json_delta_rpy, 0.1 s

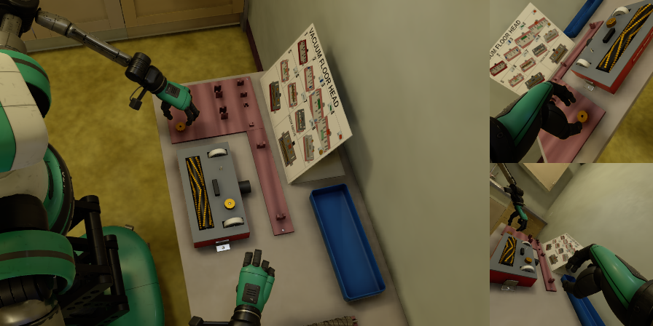R 476 -222 953, 32 56 -77, 36 68 64, 23, tips 15 28 125, 24 66 126, 6 66 125, -10 41 66, -21 39 60. L 411 305 831, 1 0 -100, -89 46 -1, 42, tips 15 -18 124, 24 -75 126, 6 -75 125, -10 -40 66, -22 -39 59. Base. Camera 295 -560 2171, 17 44 -88, 96 -27 5

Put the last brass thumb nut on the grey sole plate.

{"left": {"position": {"x": 0.0, "y": 0.9, "z": -9.9}, "grip": 0.34, "thumb": {"thumb_x": 1.0, "thumb_y": -5.3, "thumb_z": -1.0}, "index": {"index_x": 0.0, "index_y": 3.1, "index_z": -1.0}, "middle": {"middle_x": 0.0, "middle_y": 2.1, "middle_z": -1.0}, "ring": {"ring_x": 0.1, "ring_y": 0.3, "ring_z": -1.3}, "little": {"little_x": 0.8, "little_y": 0.0, "little_z": -1.1}}}
